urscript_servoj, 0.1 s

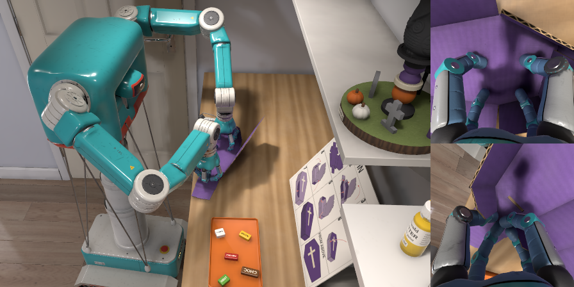R joints 54 36 -62 104 63 -94 80, 403 -137 22, 0 0 -100, 99 -13 0, 19, tips 0 -17 119, 4 0 118, 0 15 118, -5 0 118. L joints 93 25 -109 88 96 -54 27, 436 68 13, 1 0 -100, -62 78 -1, 62, tips 0 38 122, 35 0 122, 0 -37 122, -37 0 122. Torso joints 488. Base. Camera 558 -1050 998, -10 74 -66, 99 14 1
servoj([0.9368, 0.6282, -1.0815, 1.8191, 1.0990, -1.6327, 1.3938]) # right
rq_move(217) # right
set_thumb([0.000, -0.017, 0.119]) # right
set_index([0.004, 0.000, 0.118]) # right
set_middle([0.000, 0.015, 0.118]) # right
set_ring([-0.005, 0.000, 0.118]) # right
servoj([1.6203, 0.4446, -1.9083, 1.5418, 1.6739, -0.9443, 0.4632]) # left
rq_move(130) # left
set_thumb([0.000, 0.038, 0.122]) # left
set_index([0.035, 0.000, 0.122]) # left
set_middle([0.000, -0.037, 0.122]) # left
set_ring([-0.037, 0.000, 0.122]) # left
set_torso([0.488])
set_base([0.000, 0.000, 0.0000])

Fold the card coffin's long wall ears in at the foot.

servoj([0.9388, 0.6256, -1.0817, 1.8129, 1.1001, -1.6325, 1.3912]) # right
set_index([-0.003, 0.000, 0.113]) # right
set_middle([0.000, 0.016, 0.118]) # right
set_ring([0.003, 0.000, 0.113]) # right
servoj([1.6063, 0.4377, -1.9182, 1.5331, 1.6601, -0.9307, 0.4659]) # left
rq_move(116) # left
set_thumb([0.000, 0.041, 0.123]) # left
set_index([0.041, 0.000, 0.124]) # left
set_middle([0.000, -0.041, 0.123]) # left
set_ring([-0.041, 0.000, 0.123]) # left
set_base([0.000, 0.000, 0.0004])
